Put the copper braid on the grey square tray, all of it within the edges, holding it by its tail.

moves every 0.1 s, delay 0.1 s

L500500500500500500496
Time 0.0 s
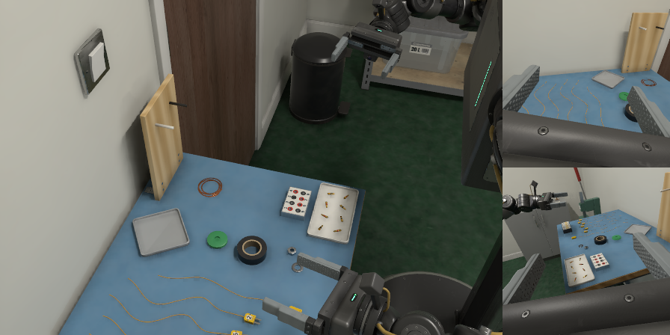C545 R563678514452507412412495547110e656687592 L517686377413507548548521585110e637699339

L498501503499500499500
L495504507497499497491
L490509515494498495500
L485513524491498492488
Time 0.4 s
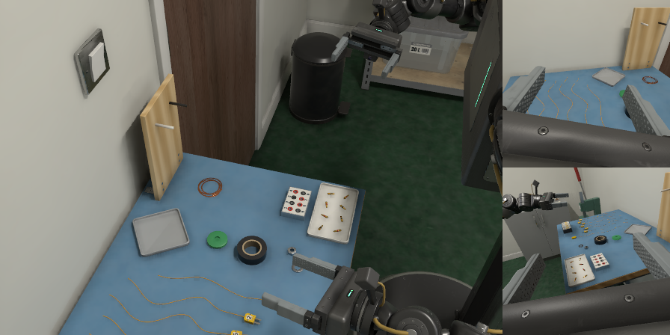C545 R563678514452507412412495547110e656687592 L515687379412511547548522585098e635699338

L481517532489496490500
L481519538488495488487
L482519542488494487500
L484519544489493488487
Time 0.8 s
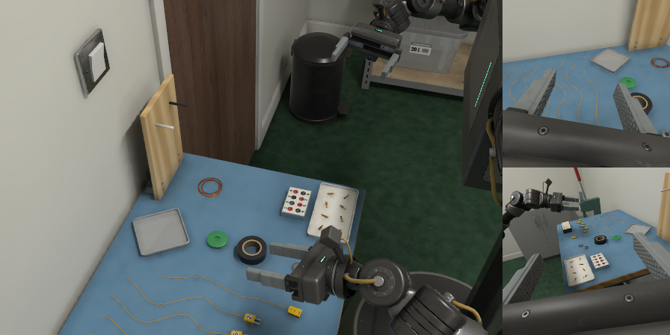C545 R563678514452507412412495548110e656687592 L507695394413532538547528584072e618705339

L488516539491493490500
L493511530494494492500
L495509525496495493500
L495509525497496493488e440476483
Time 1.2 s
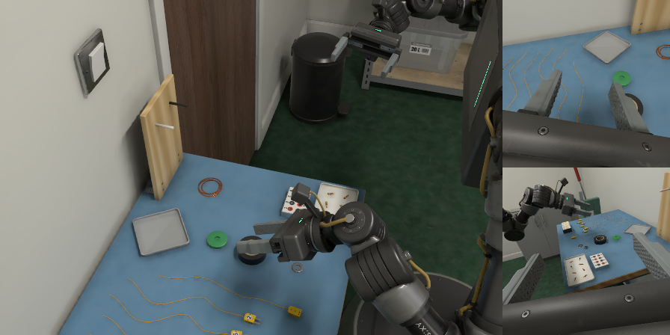C545 R563678514452507412412495548110e656687592 L502700410416547525543531585059e593711347

L495510526498495493500e441469482
L495513527498494493500e454482500
L497514529497494492487e472504526
L497514537498493491500e481519550
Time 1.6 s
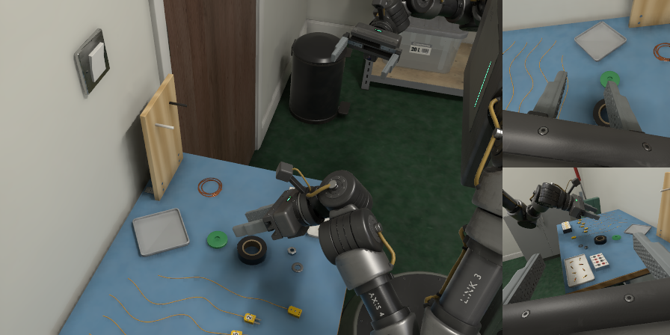C545 R563678513452507412412495548110e656687592 L499705421419556516538530587041e569702344

L497515545500491490492e482521566
L496514549502490490500e482516568
L496514550504490489500e484509565
L496515550506490488500
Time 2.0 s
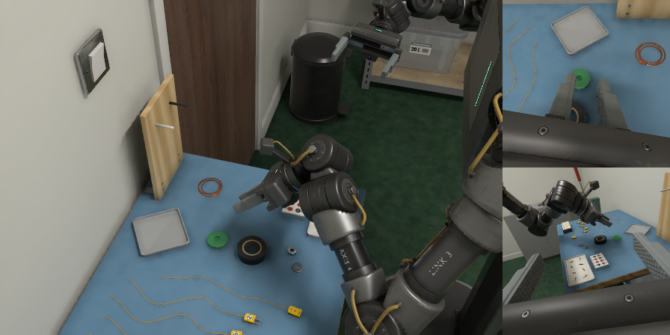C545 R563678514452507412412495548110e656687592 L497711441427568506530524592026e560709369

L495515548508489488500
L494514542509490489500
L494512536509492491500
L495509526508494493500
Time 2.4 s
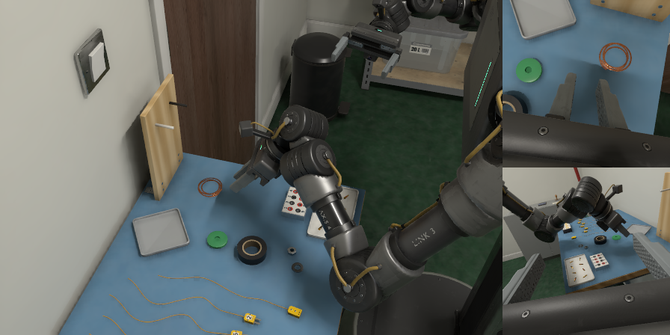C545 R563678514452507412412495548110e656687592 L494718460439579504518509598026e556710394

L496506516506496495500
L498504507504498497500
L499501502
hold
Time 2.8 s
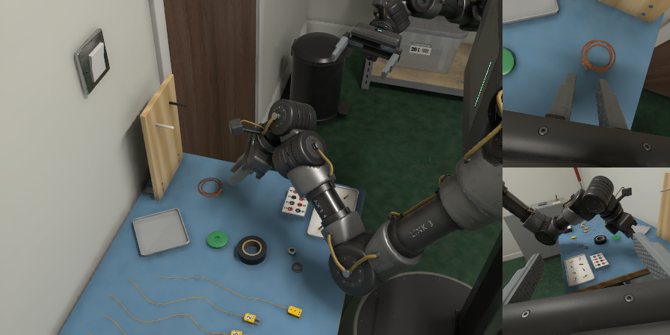C545 R563678514452507412412495548110e656687592 L493720467444583507513500599026e556710402

hold
L497504500
L493510500
L489517500
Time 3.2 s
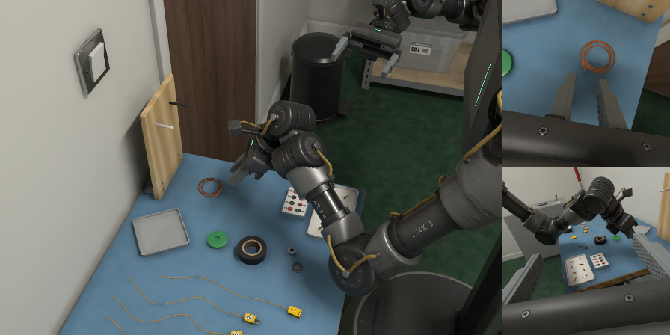C545 R563678514452507412412495548110e656687592 L492721467444582507513500599026e556710402

L486521501500500501500
L487519501
L489515501
L492512501
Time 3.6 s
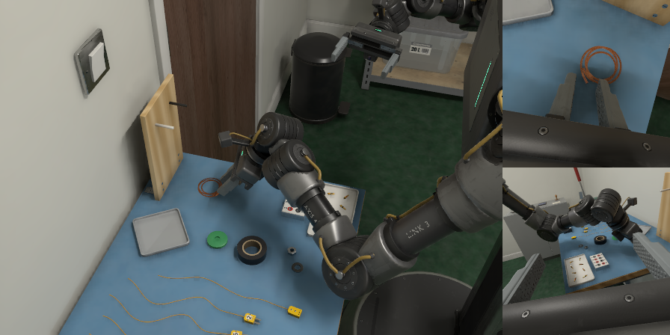C545 R563678514452507412412495548110e656687592 L487729467443582507513501599026e553708399

L494509500
L497505500
hold
hold
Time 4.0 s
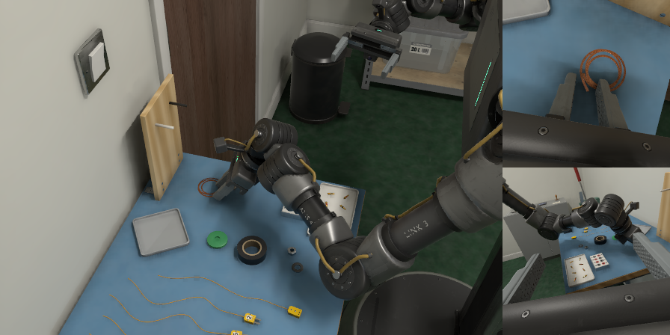C545 R563678514452507412412495548110e656687592 L484733467443582507513500599026e551707398

L500499500500500500474
hold
L500500500
hold
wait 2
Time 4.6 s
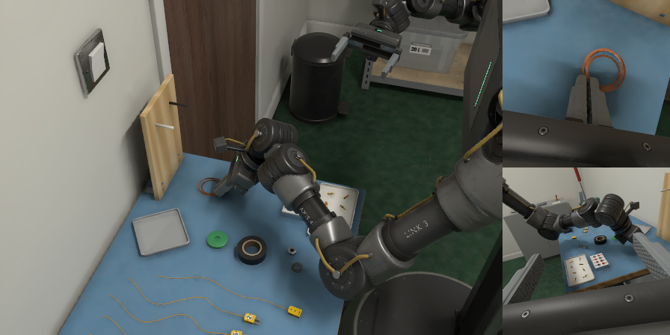C545 R563678514452507412412495548110e656687592 L484733467443582507513500599000e551707398

L500499500
L499494501
L497487503
L495476504
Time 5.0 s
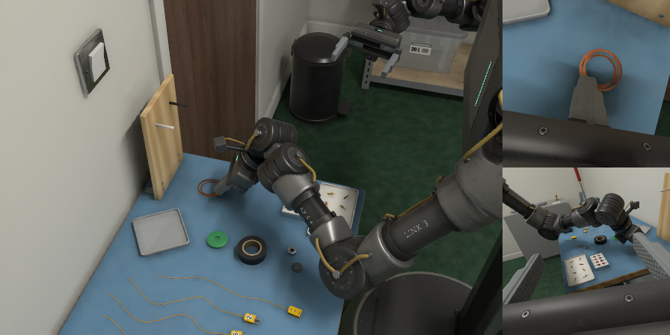C545 R563678514452507412412495548110e656687592 L484733467443582507513500599000e551707399

L493467504
L490458501
L486452497
L481454488500500500500
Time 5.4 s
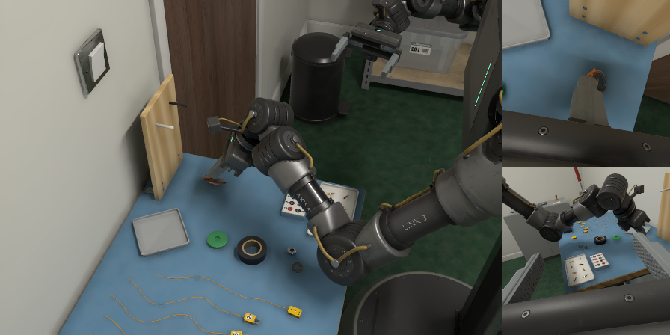C545 R563678514452507412412495548110e656687592 L481718469443582507513500599000e550705407

L475461479
L469472471500501500500
L465483465500502499500
L464495463
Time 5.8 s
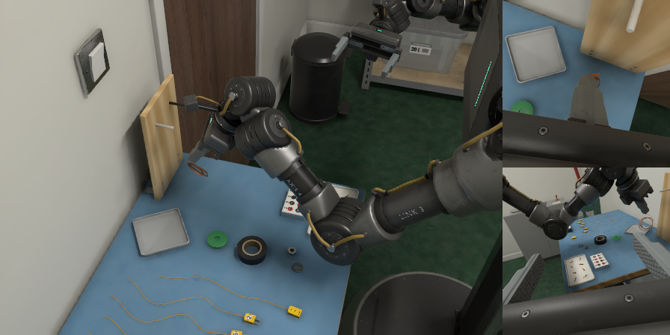C545 R563678514452507412412495548110e656687592 L470701460444582508514500599000e547701414

L464504463500501500500
L469510467
L475513474
L483512482
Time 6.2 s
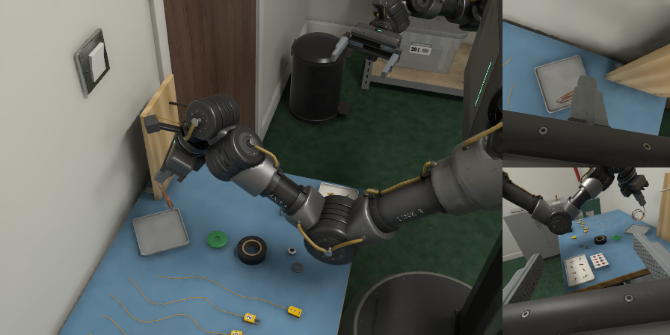C545 R563678514452507412412495548110e656687592 L455702445445583510516499599000e542698412

L489509488
L495504494
hold
hold
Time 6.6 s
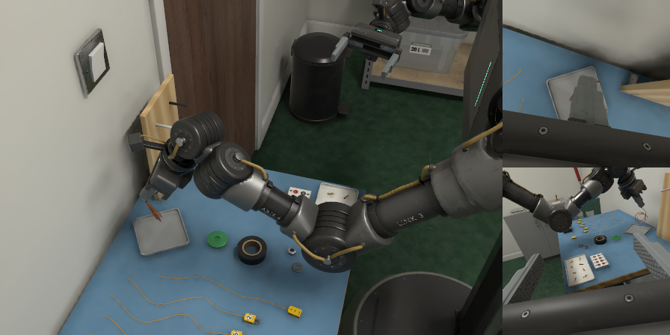C545 R563678514452507412412495548110e656687592 L450706439445583509516499599000e541698408

hold
L500501500
hold
hold
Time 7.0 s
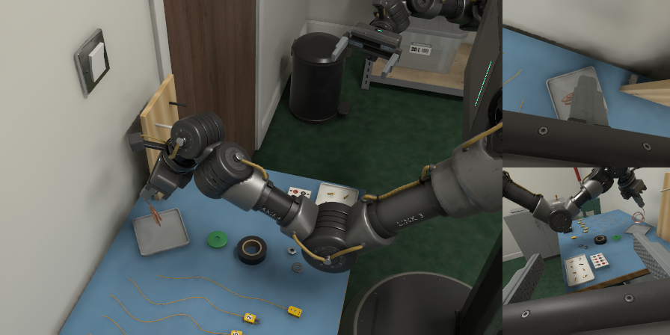C545 R563678514452507412412495548110e656687592 L450705439445583509516500599000e541698407

L500505500
L501511500
L501519499
L501525497
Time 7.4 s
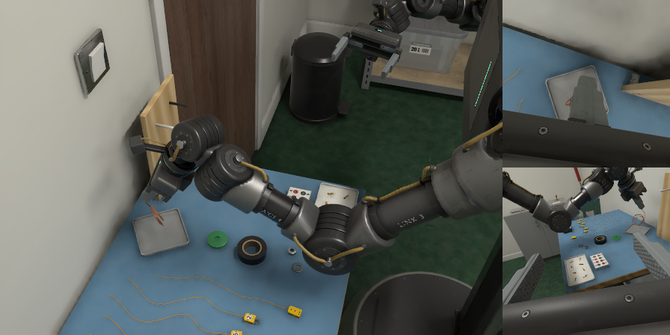C545 R563678514452507412412495548110e656687592 L450708439445583509516500599000e542699406

L503528495
L505528494e513512489
L506525492
L508522491
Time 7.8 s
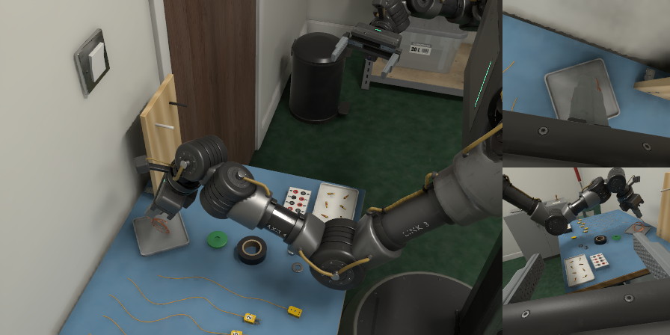C545 R563678514452507412412495548110e656687592 L451720437445583509516500599000e546703401

L508519490
L506517491
L504515493
L503512496
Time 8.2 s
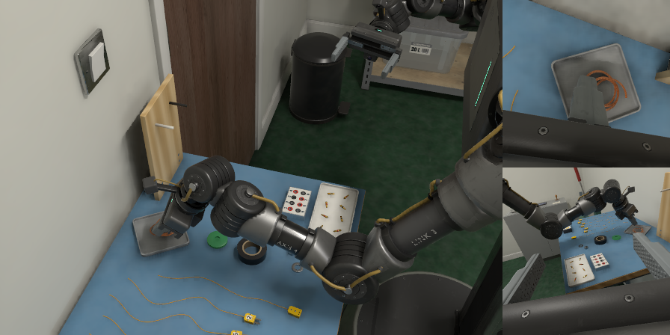C545 R563678514452507412412495547110e656687592 L454729433445583509516500599000e551707396

hold
L500501499
hold
hold
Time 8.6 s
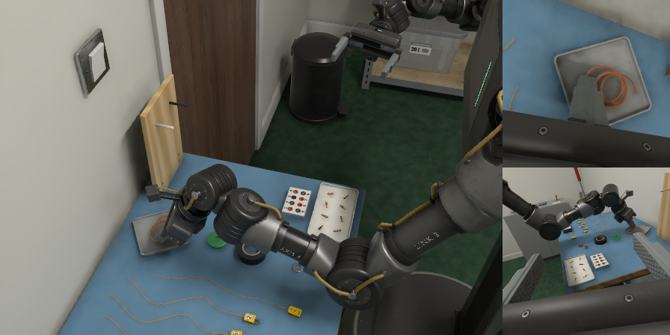C545 R563678514452507412412495548110e656687592 L455732432445583509516500599000e552708395

L500500500
hold
hold
hold
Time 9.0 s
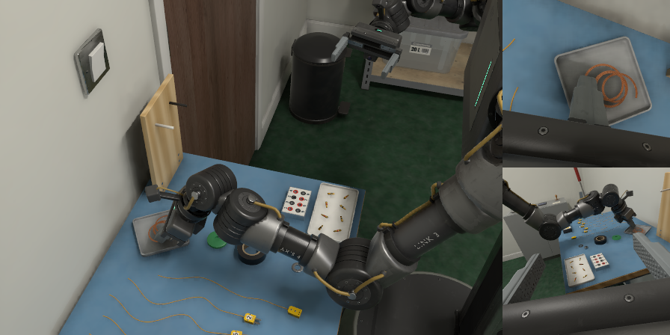C545 R563678514452507412412495548110e656687592 L455732432445583509516500599000e552708395

hold
hold
hold
hold
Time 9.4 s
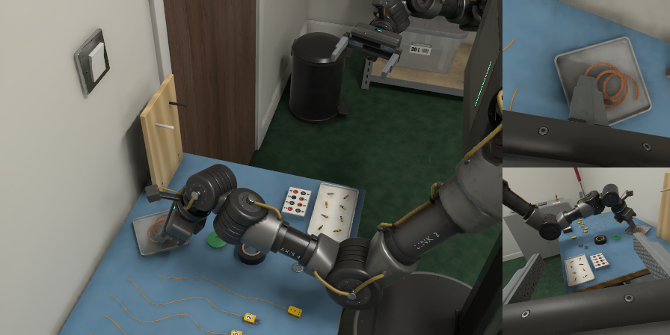C545 R563678514452507412412495548110e656687592 L455732432445583509516500599000e552708395

L500500500500500500516
hold
hold
hold
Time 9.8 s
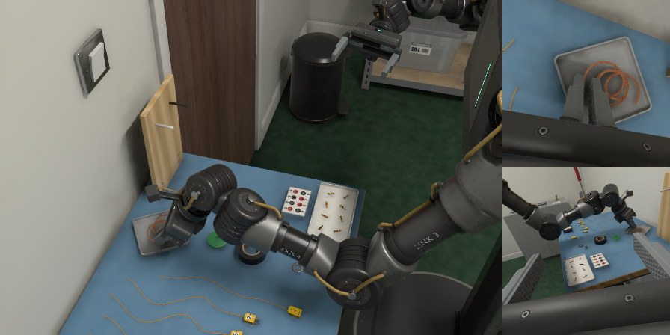C545 R563678514452507412412495548110e656687592 L455732432445583509516500599015e552708395

hold
L502496499
L505490499500500500523
L509480499
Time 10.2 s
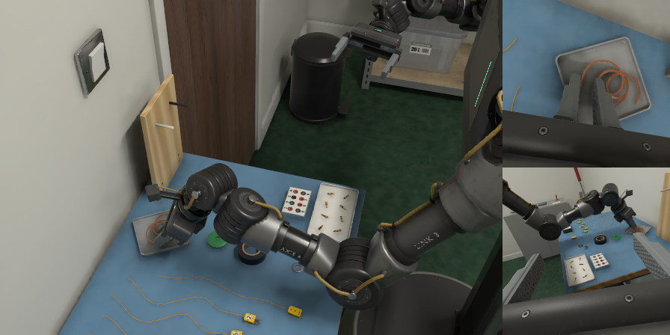C545 R563678514452507412412495548110e656687592 L456731432445583509516500599023e552708395

L513470499500500500520
L515463498
L516462497
L513468497
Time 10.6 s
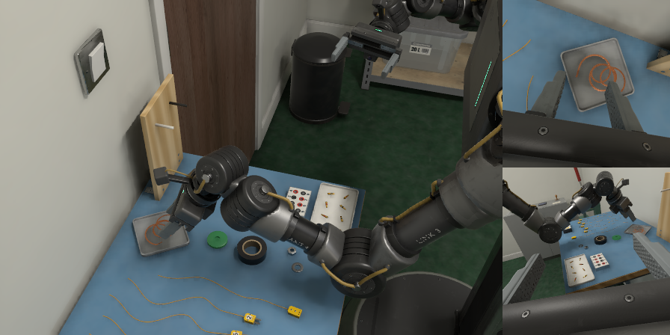C545 R563678514452507412412495547110e656687592 L461717431444583510516499599050e554709401

L509478498
L505488499
hold
L500499500
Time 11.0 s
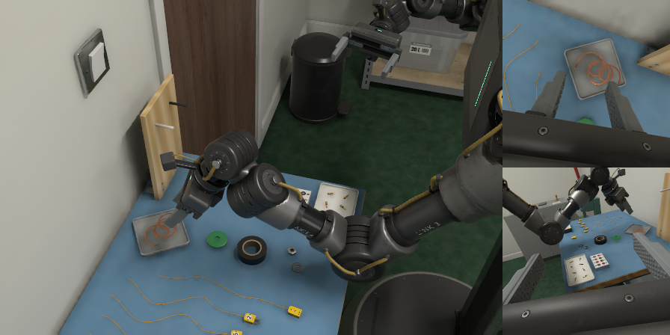C545 R563678514452507412412495547110e656687592 L465709431445583509516499599050e555708409

hold
hold
hold
hold
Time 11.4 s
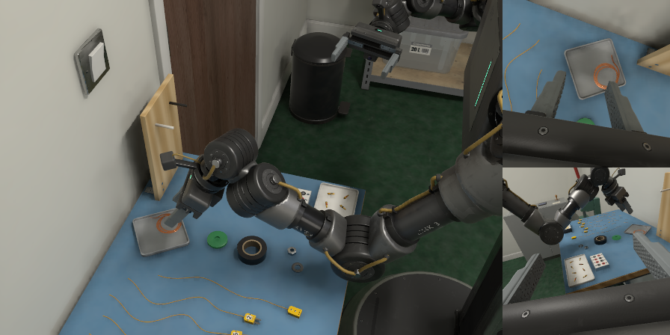C545 R563678514452507412412495547110e656687592 L465709431445583509516500599050e554708409

hold
hold
hold
hold
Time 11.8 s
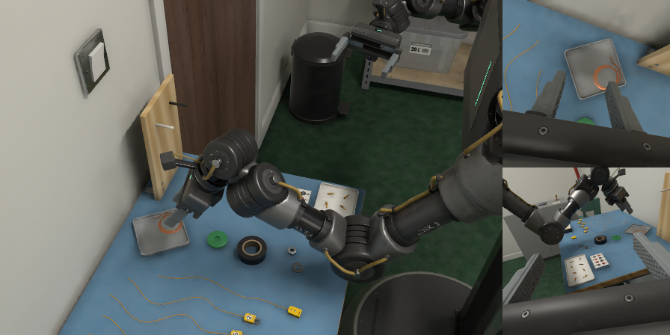C545 R563678514452507412412495547110e656687592 L465709431445583509516500599050e554708409

hold
hold
hold
hold
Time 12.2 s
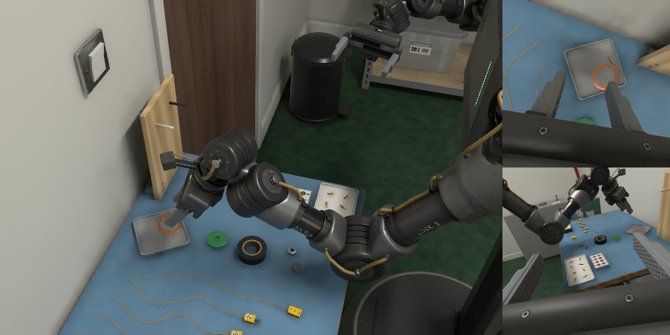C545 R563678514452507412412495547110e656687592 L465709431445583509516500599050e554708409

hold
hold
hold
hold
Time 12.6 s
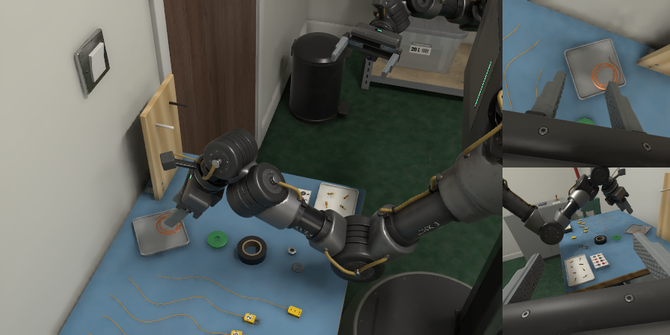C545 R563678514452507412412495548110e656687592 L465709431445583509516500599050e554708409

hold
hold
hold
hold
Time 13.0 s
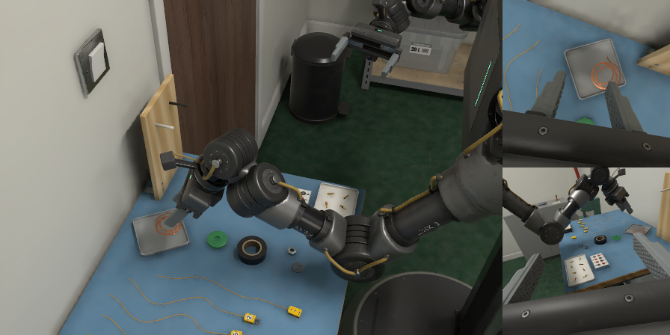C545 R563678514452507412412495548110e656687592 L465709431445583509516500599050e554708409

hold
hold
hold
hold
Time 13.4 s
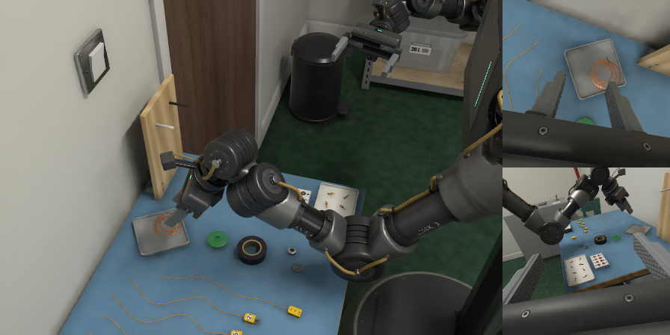C545 R563678514452507412412495548110e656687592 L465709431445583509516500599050e554708409

hold
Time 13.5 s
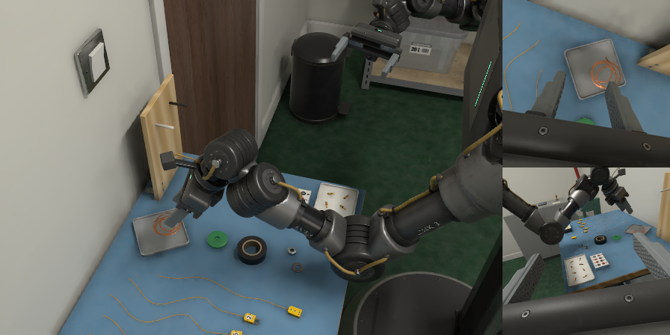C545 R563678514452507412412495548110e656687592 L465709431445583509516500599050e554708409

hold
hold
hold
hold
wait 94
done
